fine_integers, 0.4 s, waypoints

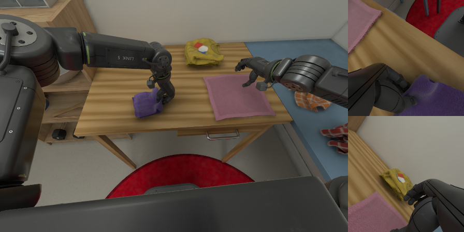R 498 -304 911, 34 7 -94, 92 18 35, 55, tips 13 5 104, 17 73 105, 4 73 105, -10 73 102, -23 74 92. L 494 15 810, 8 52 -85, 13 84 53, 2, tips 16 -31 105, 19 -47 105, 3 -44 105, -10 -41 101, -23 -42 92. Base. Head -6 57. Camera 123 -9 1264, 54 -5 -84, -10 -100 0
49775,-30432,91115,18368,22352,4075,5485,1271,543,10411,1747,7316,10522,382,7260,10495,-1043,7322,10209,-2300,7420,9197,49428,1493,80968,2245,29771,8455,169,1630,-3145,10471,1940,-4700,10549,336,-4448,10460,-994,-4108,10099,-2344,-4162,9190,0,0,0,-996,9997

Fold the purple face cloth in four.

49825,-30350,91157,18369,22353,4076,5469,1277,549,10412,1744,7333,10521,386,7277,10498,-1039,7339,10209,-2311,7524,9202,49491,1486,81037,2197,29765,8442,1193,1308,-2148,10468,1784,-5922,10549,326,-5951,10561,-1094,-5929,10294,-2441,-5986,9289,-22,1,0,-1004,9977
